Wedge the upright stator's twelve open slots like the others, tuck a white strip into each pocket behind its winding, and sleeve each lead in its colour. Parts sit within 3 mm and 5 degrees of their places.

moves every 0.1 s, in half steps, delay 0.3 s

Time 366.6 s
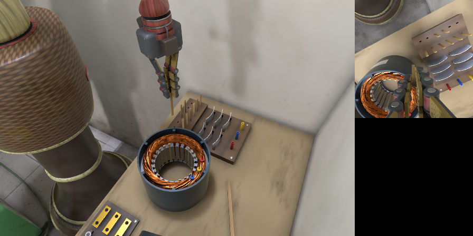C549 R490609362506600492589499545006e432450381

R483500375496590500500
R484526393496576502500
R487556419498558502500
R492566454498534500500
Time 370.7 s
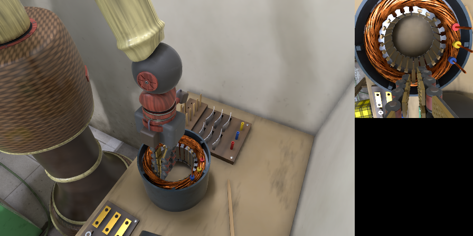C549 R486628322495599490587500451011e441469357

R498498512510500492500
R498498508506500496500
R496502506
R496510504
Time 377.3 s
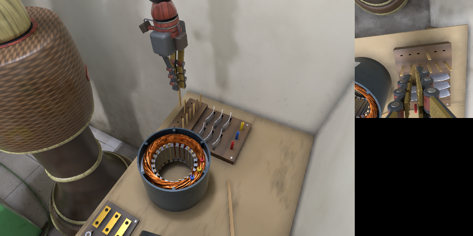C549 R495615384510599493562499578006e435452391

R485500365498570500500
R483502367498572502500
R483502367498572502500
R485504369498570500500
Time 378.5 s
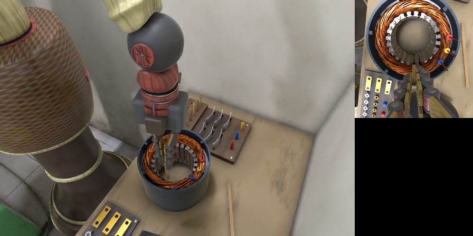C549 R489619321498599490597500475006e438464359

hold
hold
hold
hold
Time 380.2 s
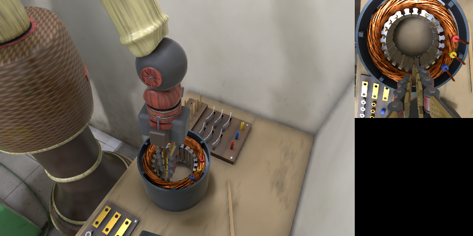C549 R489629321497599490597501474007e442471357

hold
hold
R494508504500500500510
R494508504500500500505
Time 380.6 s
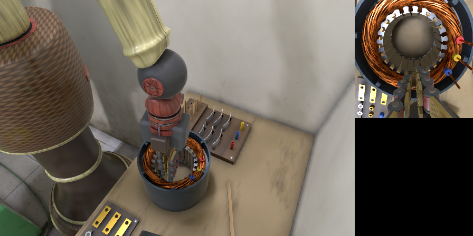C549 R489632321497599490597500474006e443473356

hold
hold
hold
hold
R496488500
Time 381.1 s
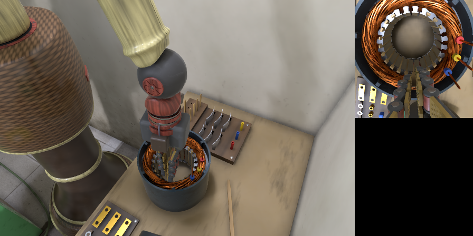C549 R489633321497599490597501474011e443473356

R496478500
R500470500
R500468500
R498474504504500500489
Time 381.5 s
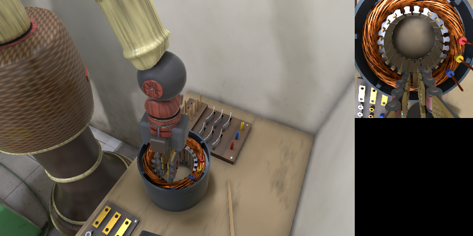C549 R489631321497599490597500474011e443472356

R496486508508500496500
R496496512512500494500
R495500514514500495500
R496498512512500494500
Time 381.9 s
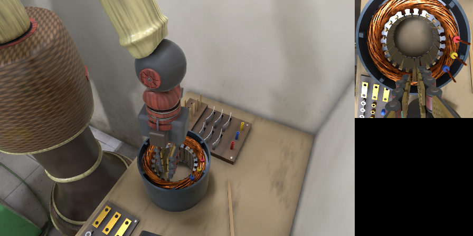C549 R489627322498600492597500474011e441469357

hold
R496502504
R496510502
R494522502
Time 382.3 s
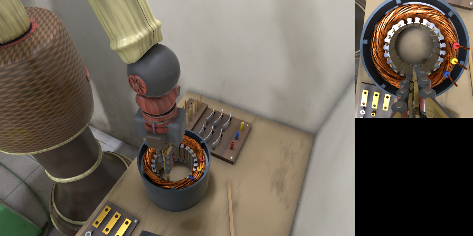C549 R489627324501600500597499474000e439468355

R494532502
R492548504
R494558504
R494554504
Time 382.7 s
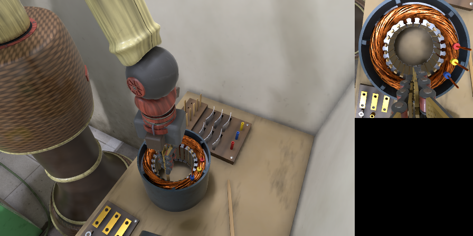C549 R488631324501600499597499474000e441470354

R492544506
R492530506
hold
hold
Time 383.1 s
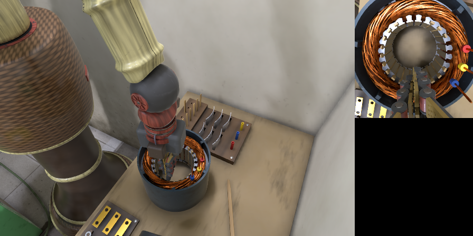C549 R488638324501600499597499474000e444476352

R496506502
R498494502
R498458504502498502500
R500424512502494500500
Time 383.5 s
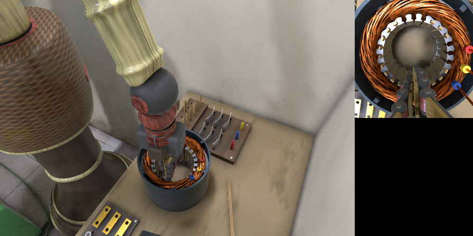C549 R488639324501600499597498474000e444477352

R506420548498476500500
R509448590496454500513
R513484621496440502500
R515504627496436500500
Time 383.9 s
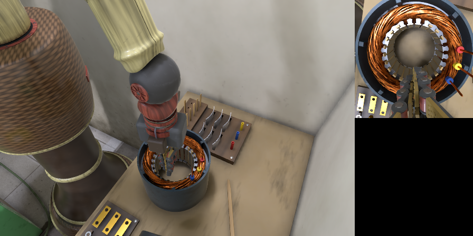C549 R489627330501600499599499485000e440468357

R515516627496434500500
R515514625496434498500
R515514627496434498500
R515514631496434498500
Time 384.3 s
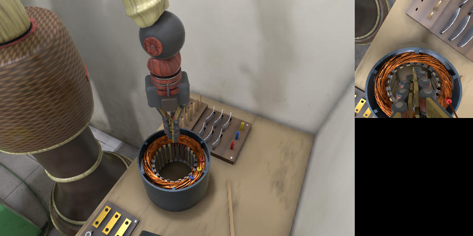C549 R493628354502600495596500529002e443465372

R515516631496434496500
R517516629498436496500
R516524617500440496500
R514534601500448496500
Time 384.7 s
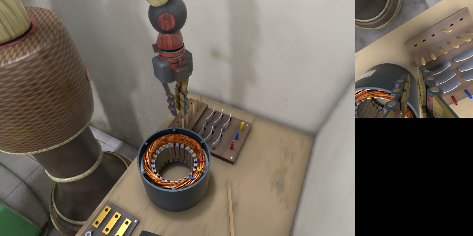C549 R496630377505600493577500563013e446466388

R508542562500466496500
R501542526
R498528504
hold
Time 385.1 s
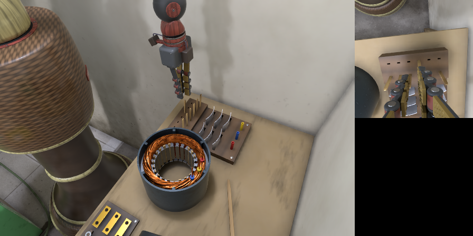C549 R499637397509599494551501586013e450470400

hold
hold
R498498500
R498504500
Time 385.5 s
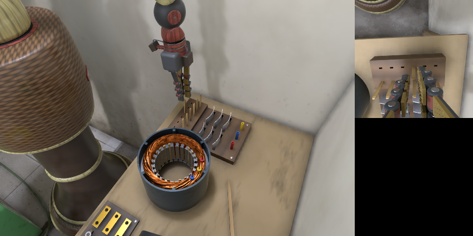C549 R499641397510599495550500586013e452473400

R500514500
R500522500
R500526500
R496520500
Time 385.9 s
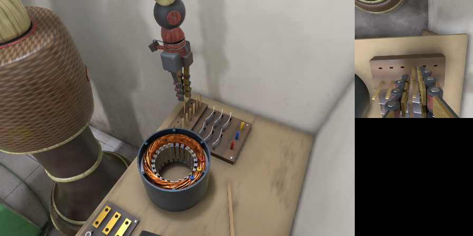C549 R500642397510599495550499586013e452474400

R494510500
R498500500500500500500
hold
R498498500500500500487
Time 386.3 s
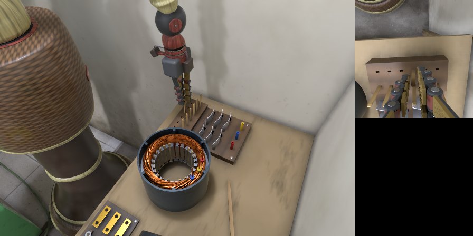C549 R500646397510599495550499586013e454478400

hold
hold
hold
hold
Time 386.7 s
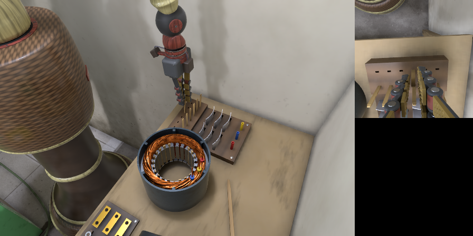C549 R500646397509599495550500586011e454478400

hold
hold
hold
hold
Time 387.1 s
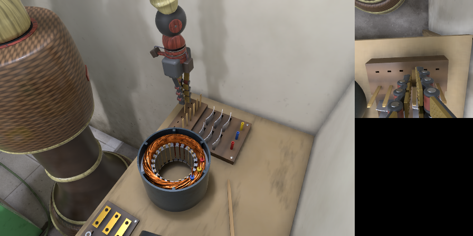C549 R500646397509599495550500586006e454478400

hold
R498484500
R498468500
R498446500
R496432500
R496418496
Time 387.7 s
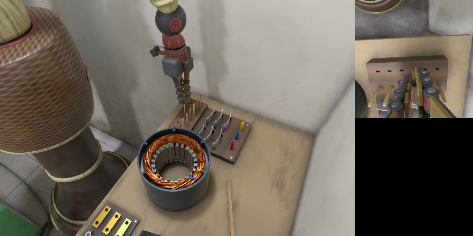C549 R500643397510599495550499586006e453476400

R494412490500504502500
R495404472500512502500
R494402452500520502500
R491416422500530500500
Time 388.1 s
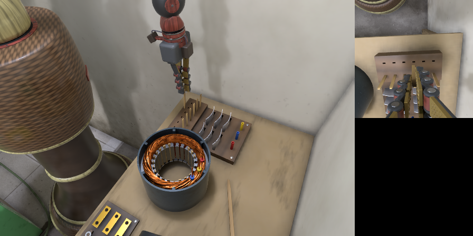C549 R499628397510599495551499586006e446463399

R488438399500538500500
R487468381500546502500
R487486375498548502500
R487498373498550502500
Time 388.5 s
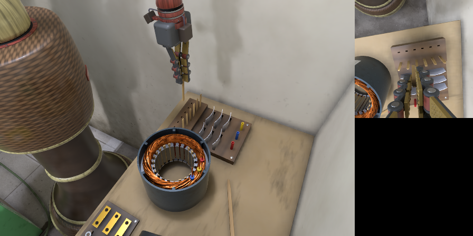C549 R498611380509599494569499573006e435452392

R487500373498550500500
R485502375498550500500
R485502375498548500500
R485502375498548502500
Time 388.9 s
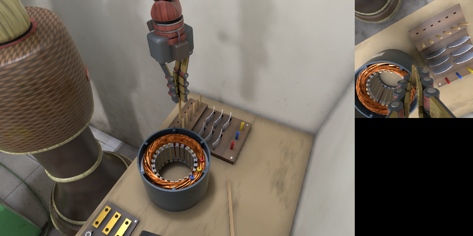C549 R496610355505600492589499546006e434453380

R485504375498548502500
R486520387496544500500
R488536407496538500500
R490546446498524500500
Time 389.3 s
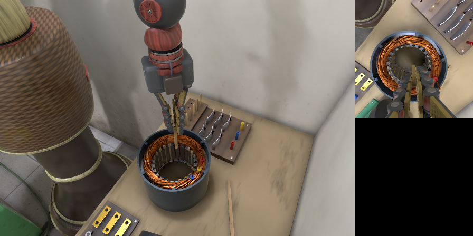C549 R493611330502600491599500515006e435456368

R495540478498510500500
R496526498
hold
hold
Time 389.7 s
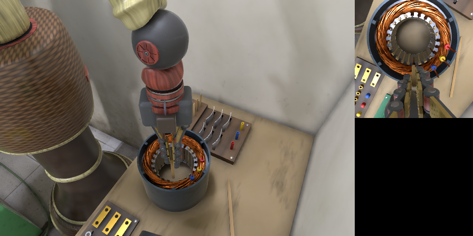C549 R492619321500600490600500501006e438463359

hold
hold
hold
hold
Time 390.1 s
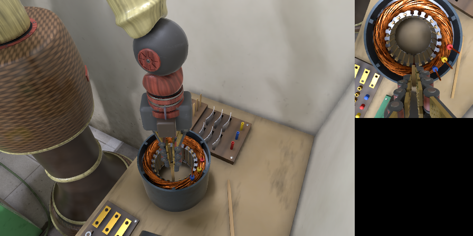C549 R492620321500599489600500501006e438464359

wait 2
R498502500
R498506500500502498500
R498510500
R496512502
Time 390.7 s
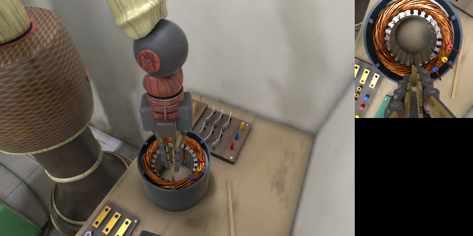C549 R492620320500599489600500501006e439464359

R496518502
R496526504
R494540504
R494550502
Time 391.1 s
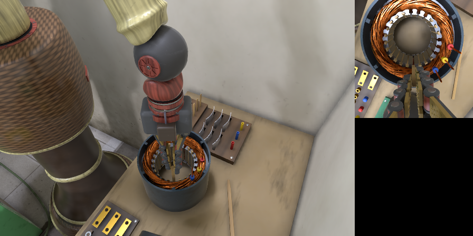C549 R492623320501599489600499500006e439466358

R494550502
R494542502
R494528504
hold
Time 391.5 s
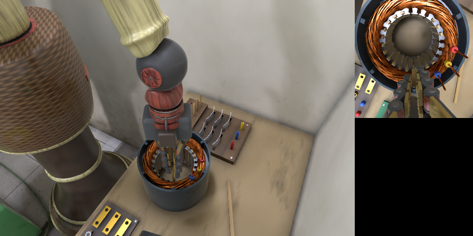C549 R492630320501599489600499500006e442471357

hold
hold
R494506502502500500510
R494506502502500500505
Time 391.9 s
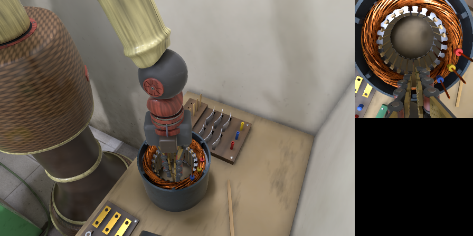C549 R492632321501599489600499500006e443473356

hold
hold
hold
hold
hold
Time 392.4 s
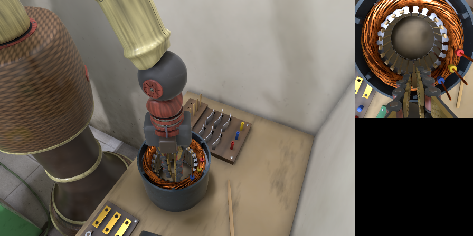C549 R492634321501599490600499500016e444473356

hold
R498492502
R500480500
R500470500
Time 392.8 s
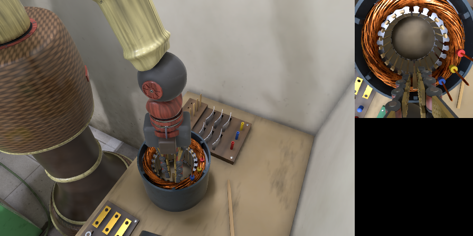C549 R492633321501599490600499500011e443473356

R500468500
R496474502504500500489
R494486508508500500500
R492494510512500500500
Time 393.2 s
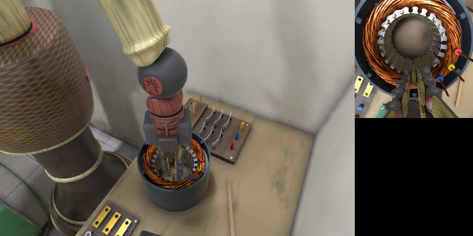C549 R492630321501599490600499500011e442470357

R491500514514498501500
R494498510512498500500
R496498508508500500500
R498500504
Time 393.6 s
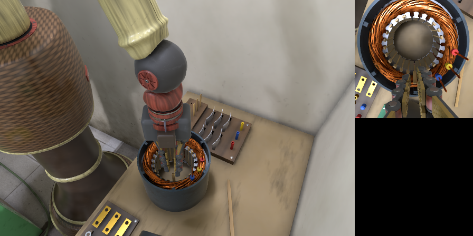C549 R491627322501600495600499500011e441469355

R496508502
R494520502
R494532502
R494546506
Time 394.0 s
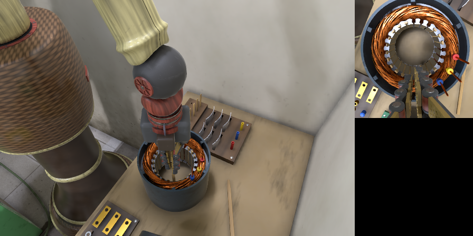C549 R491628323500600500600500500000e441470354

R492556506
R494552504
R492544504
R492530506
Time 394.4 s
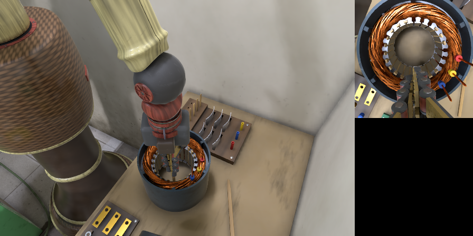C549 R491633323501600500600499500000e444474353

R492518506
hold
hold
R496506502
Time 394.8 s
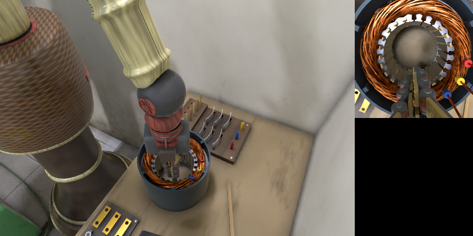C549 R491639323501600499600499500000e445478352

R498492502
R498462502
R500430510500494500500
R500424540498476500500
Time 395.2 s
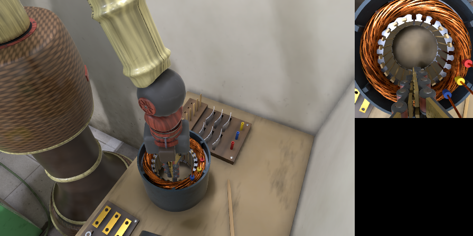C549 R491638323500600500600500500000e445477352

R503446578496458500513
R506482604494444500500
R512506613494436498500
R512520615494434498500
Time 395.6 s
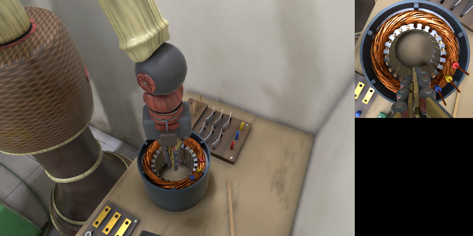C549 R492626333501600498598499519000e441467360

R512520615496434498500
R510520614496434496500
R512520613496434494500
R508530600498442494500
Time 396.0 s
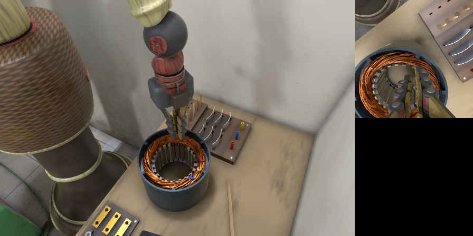C549 R495629353503600494583500556012e445466373

R507540582498454496500
R502544548500472498500
R501538518
R498522500
